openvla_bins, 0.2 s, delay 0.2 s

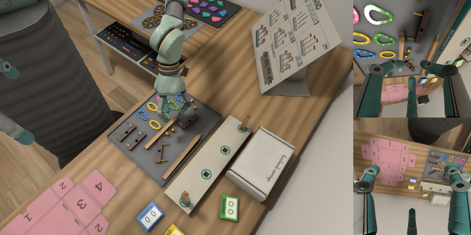R -281 -7 312, 3 52 86, 87 -44 23, 142, tips 0 -82 147, 71 41 147, -71 41 147. L -18 -12 691, 3 80 59, 100 2 -6, 41, tips 0 29 147, 24 -14 146, -24 -14 146. Base. Camera 690, -3 -52 -86

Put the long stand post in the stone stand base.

128 128 128 128 128 128 255 128 128 128 128 128 128 128 128 128 128 128 130 132 133 133 73 128 128 128 128 128 128 128 128 128 128 128 128
